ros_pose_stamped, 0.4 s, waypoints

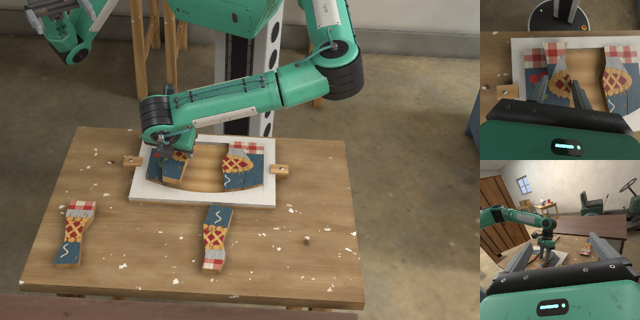R 496 -180 304, 58 81 -7, 81 -58 -5, 110. L 515 110 55, -53 -9 -85, -17 99 0, 46. Camera 1502 690 1016, -70 -30 -65, -42 90 4
right_pose: {position: {x: 0.4959, y: -0.1799, z: 0.3040}, orientation: {x: -0.658, y: -0.321, z: -0.598, w: 0.327}}
right_gripper: {position: 0.1100}
left_pose: {position: {x: 0.5148, y: 0.1102, z: 0.0554}, orientation: {x: 0.083, y: -0.957, z: 0.022, w: 0.276}}
left_gripper: {position: 0.0460}

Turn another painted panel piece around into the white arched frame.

right_pose: {position: {x: 0.4957, y: -0.1802, z: 0.3041}, orientation: {x: -0.657, y: -0.321, z: -0.598, w: 0.327}}
left_pose: {position: {x: 0.5158, y: 0.1117, z: 0.0556}, orientation: {x: 0.082, y: -0.958, z: 0.022, w: 0.275}}
left_gripper: {position: 0.0369}
